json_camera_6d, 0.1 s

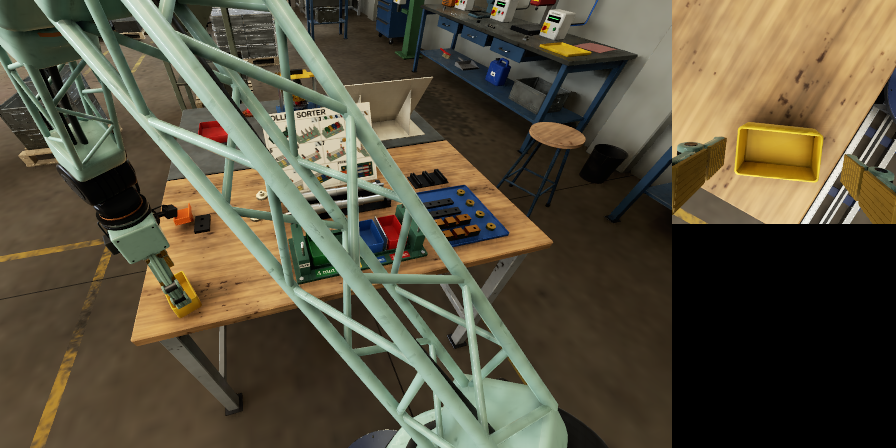R -422 151 767, 1 71 71, 61 56 -56, 134. Base. Head -15 45. Camera 738, 0 -71 -71
{"arm": {"position": [-0.422, 0.151, 0.767], "rotation": [0.792, -0.436, 0.428, 0.611, 0.557, -0.563], "gripper": 0.134}, "base": [0.000, 0.000, 0.000], "head": [-0.260, 0.785]}

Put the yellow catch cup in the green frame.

{"arm": {"position": [-0.423, 0.153, 0.770], "rotation": [0.786, -0.436, 0.438, 0.618, 0.557, -0.555], "gripper": 0.134}, "base": [0.000, 0.000, 0.000], "head": [-0.262, 0.785]}
